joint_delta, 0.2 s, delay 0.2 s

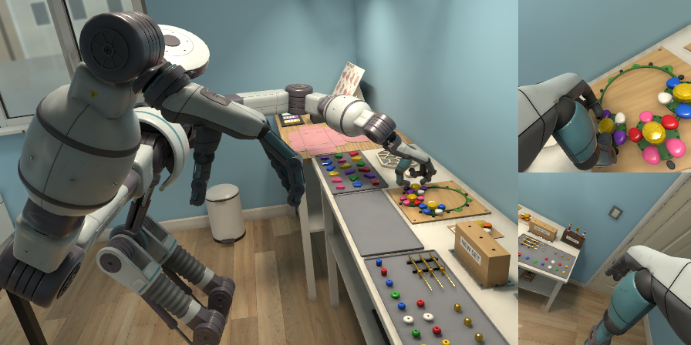R joints 16 82 65 97 87 -105 0, 475 -702 1300, 0 0 -100, 100 0 0, 119, tips 21 -14 152, 30 130 154, 6 130 155. L joints 112 39 -92 93 49 -72 78, 871 165 885, -1 -1 -100, -96 -28 1, 19, tips 24 -30 134, 25 -86 136, 9 -54 92. Torso joints 409. Camera 610 -1231 1546, -19 91 -37, 98 15 -13

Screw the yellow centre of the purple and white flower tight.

R500499500500500500500500t500500500i500500500m500500500 L485372529371526176906501t500500500i500501500m500500500
